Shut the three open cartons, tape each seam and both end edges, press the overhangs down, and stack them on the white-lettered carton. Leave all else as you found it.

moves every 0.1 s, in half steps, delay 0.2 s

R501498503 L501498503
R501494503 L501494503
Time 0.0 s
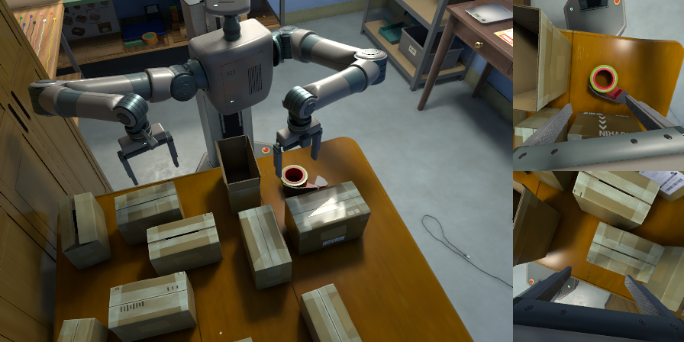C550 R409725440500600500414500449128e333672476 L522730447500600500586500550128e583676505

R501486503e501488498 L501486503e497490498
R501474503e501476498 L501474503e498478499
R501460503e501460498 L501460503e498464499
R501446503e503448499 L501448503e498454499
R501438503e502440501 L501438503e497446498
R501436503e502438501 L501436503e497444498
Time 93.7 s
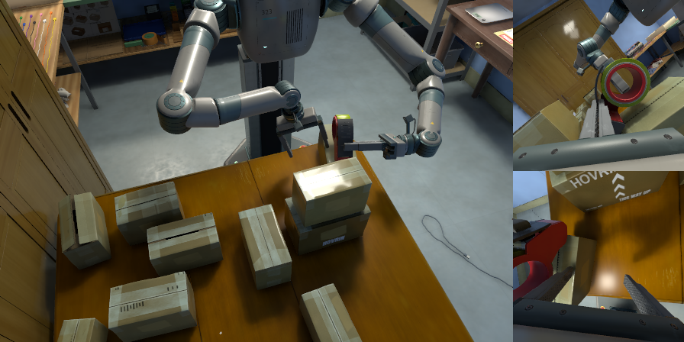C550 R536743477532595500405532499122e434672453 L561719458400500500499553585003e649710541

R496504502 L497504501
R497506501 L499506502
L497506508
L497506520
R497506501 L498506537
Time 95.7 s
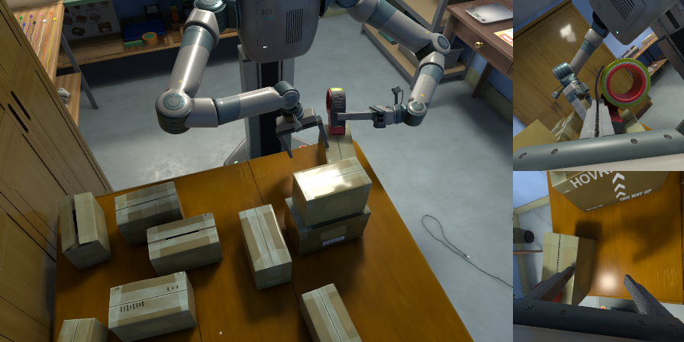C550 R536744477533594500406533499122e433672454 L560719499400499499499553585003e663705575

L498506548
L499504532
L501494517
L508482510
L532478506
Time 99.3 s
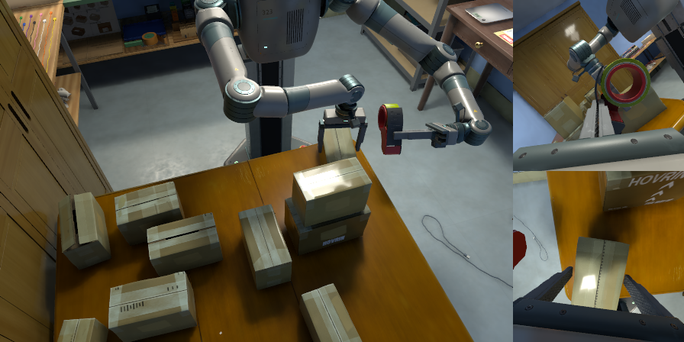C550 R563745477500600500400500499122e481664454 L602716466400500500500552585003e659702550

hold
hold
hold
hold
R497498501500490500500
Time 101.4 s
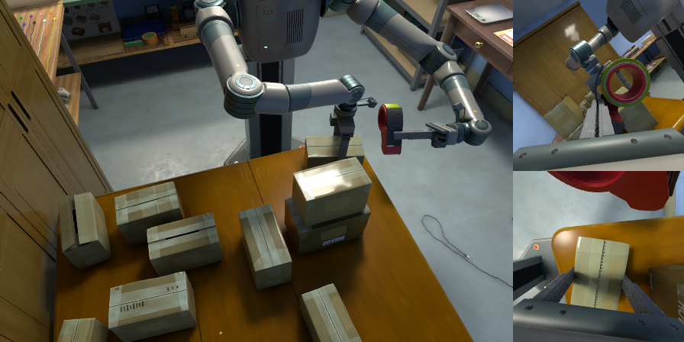C550 R562745478500600500500500400104e482660454 L602716466400500500500552585003e659702550

hold
hold
L483498501
L464498501e498502496
L431498502
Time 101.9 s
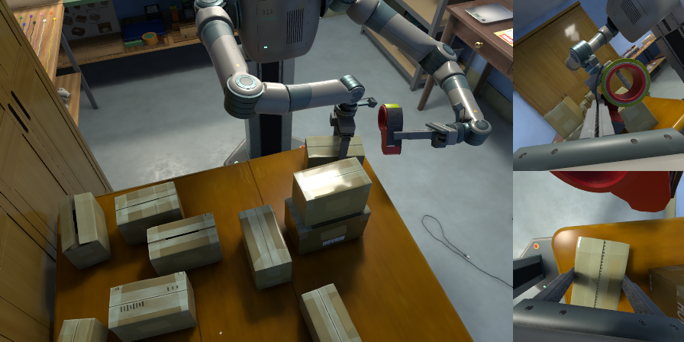C550 R563745478500600500501500400104e483660454 L601716466400500500500552585003e659702551

L407498501
L400500501
L412502502
L440512502
L466520502
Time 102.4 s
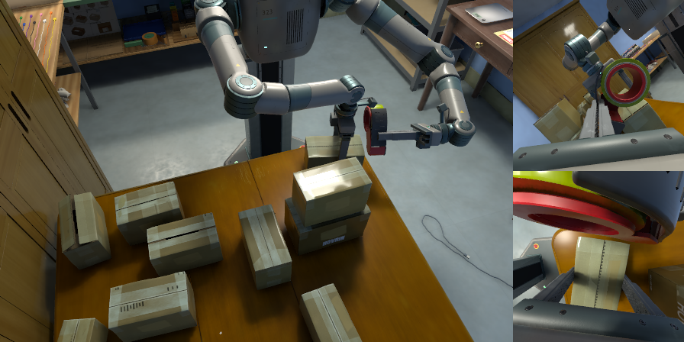C550 R563745478500600500501500400104e483660454 L586717466400500500500552585003e657705551

L485520502
L494514501
L497506505
R497498501 L497506512
L496506526
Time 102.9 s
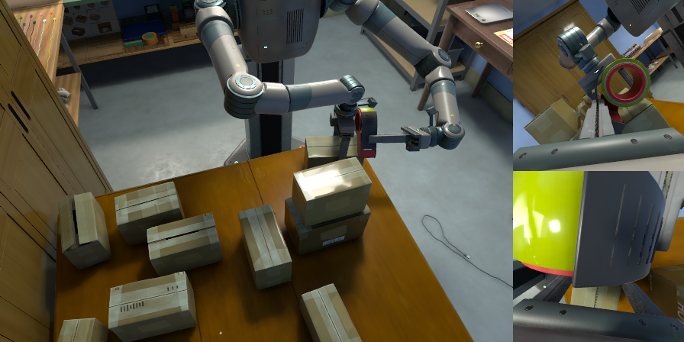C550 R563745478500600500501500400104e483660454 L582719466400499499499553585003e656707551

L496506540
L496506556
L495506568e524486553
L497506573
L496506575
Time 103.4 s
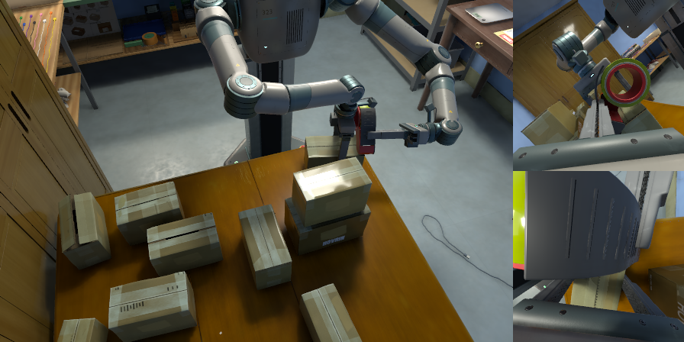C550 R563745478500600500501500400104e483660454 L582719475400499499498553585003e659707558

L497506573
L497506573
L496506566
L497506554
L497504538
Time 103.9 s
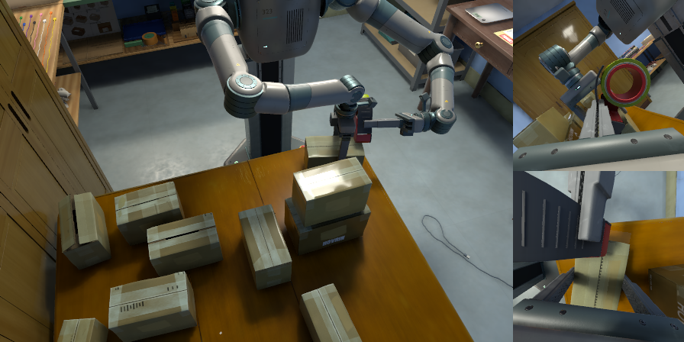C550 R563745478500600500501500400104e483660454 L581719487400499499498553585003e663703570

L500500523
L504494512
L515486507
L534486502504500498500
L550488498503496499500
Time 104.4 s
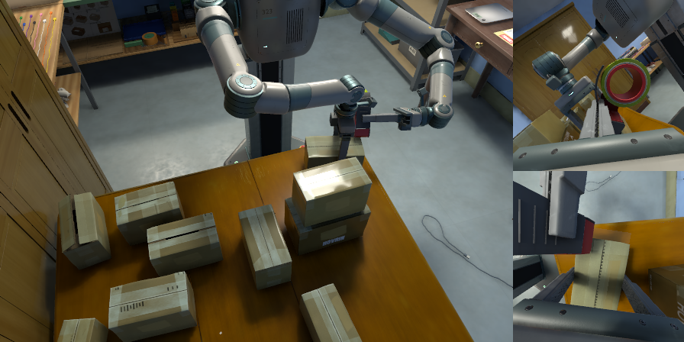C550 R562745477500600500501500400104e483660454 L583719491400500499499553585003e665701574

L546504491502492501500
L530518486500490500500
L511530486500490500500
L500532488500492500500e494512494
L493524493
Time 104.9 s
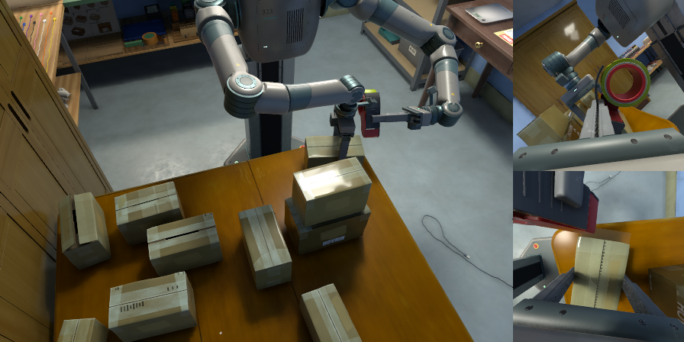C550 R563745478500600500501500400104e483660454 L590721489400500494495552585003e666700575

L487512499
L484504499
L480500502
L485498502
hold
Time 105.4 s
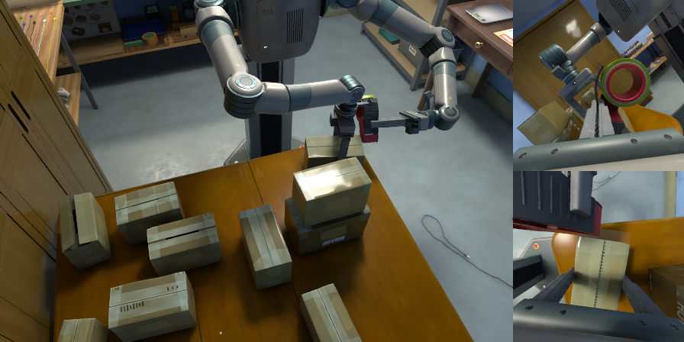C550 R562745477500600500501500400104e482660454 L588724488400500492494552585003e665701575

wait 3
L493496500
L493496496
L494496487
L495496471
L496496457
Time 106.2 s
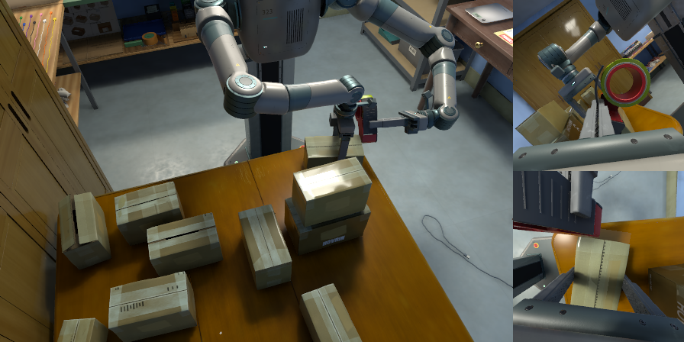C550 R562745477500600500501500400104e482660454 L588724488400501493494552585003e665701574

L495496447
L494496442
L495496440
L494496437
L494496437
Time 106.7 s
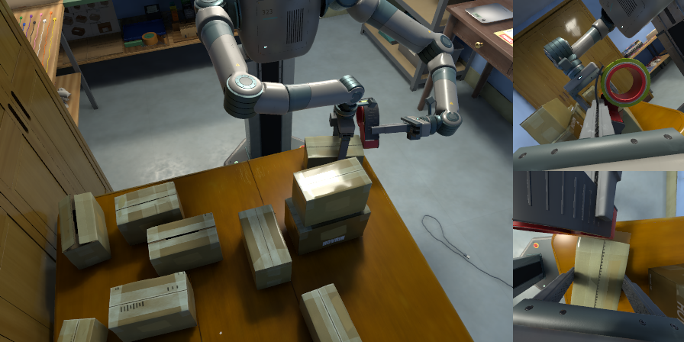C550 R562745477499600500501500400104e482659454 L588724479400501493495552585003e662705565

L494494437
L493494439
L495494440
L494496449
L498496458
